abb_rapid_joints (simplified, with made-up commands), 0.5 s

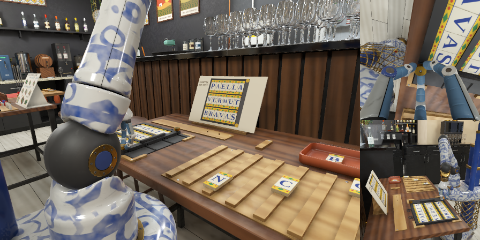R joints -7 26 55 117 -27 51 92, 300 313 23, 0 1 -100, 96 -27 0, 19, tips 0 -16 146, 17 6 147, -14 11 146. Torso joints 390. Base. Camera -63 -344 291, 68 69 -25, 70 -71 -4
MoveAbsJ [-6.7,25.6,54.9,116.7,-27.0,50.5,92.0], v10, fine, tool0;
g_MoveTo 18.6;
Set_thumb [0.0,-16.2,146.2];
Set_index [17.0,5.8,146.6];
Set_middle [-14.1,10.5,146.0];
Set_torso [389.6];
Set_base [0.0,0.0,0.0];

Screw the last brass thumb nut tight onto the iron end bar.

MoveAbsJ [-11.2,23.0,48.5,116.7,-22.2,49.4,111.5], v60, fine, tool0;
g_MoveTo 4.1;
Set_thumb [0.0,-3.4,140.1];
Set_index [-6.6,4.9,135.5];
Set_middle [-2.1,-5.1,136.8];
Set_base [-0.1,0.0,0.0];
